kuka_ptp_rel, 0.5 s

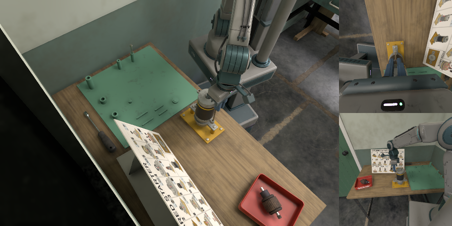R joints -56 14 -4 101 1 65 129, 335 372 190, 0 1 -100, 97 23 1, 9. Torso joints 423. Camera 701 711 910, -24 -46 -86, -90 44 1

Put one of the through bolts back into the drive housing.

PTP_REL {A1 -1.39, A2 0.63, A3 0.08, A4 -2.01, A5 -2.52, A6 2.79, A7 2.45}
GRIP(0.0)
